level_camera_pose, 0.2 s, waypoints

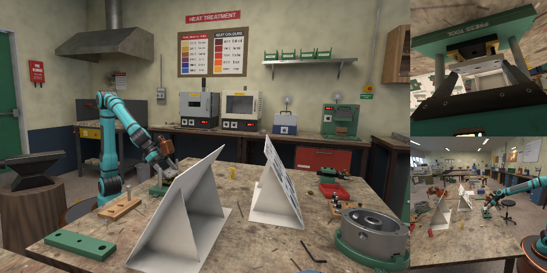R -168 363 1102, 68 69 -25, 34 0 94, 99. Base. Camera 445, 0 17 99, 100 -2 0
R458591525568569475534500594099 B500500500

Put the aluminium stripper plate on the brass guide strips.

R458595526567570476534500594089
